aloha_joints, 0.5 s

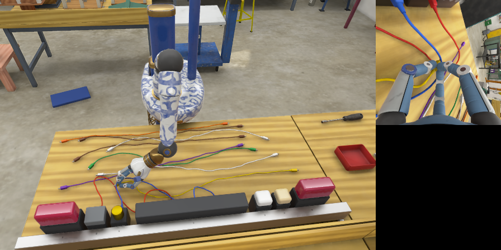R joints -2 51 -6 106 96 -48 32, 545 -225 46, 16 -80 -58, -81 -44 39, 4, tips 0 -12 146, 5 2 143, -9 10 146. Torso joints 526. Base. Camera 1132 -43 962, -69 10 -72, 13 99 2
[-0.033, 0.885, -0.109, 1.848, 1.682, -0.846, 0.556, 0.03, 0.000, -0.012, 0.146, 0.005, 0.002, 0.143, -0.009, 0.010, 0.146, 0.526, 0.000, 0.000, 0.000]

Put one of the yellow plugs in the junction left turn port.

[-0.035, 0.871, -0.105, 1.850, 1.695, -0.854, 0.539, 0.00, 0.000, -0.005, 0.143, 0.003, 0.001, 0.142, -0.001, 0.001, 0.142, 0.527, 0.000, 0.000, 0.001]
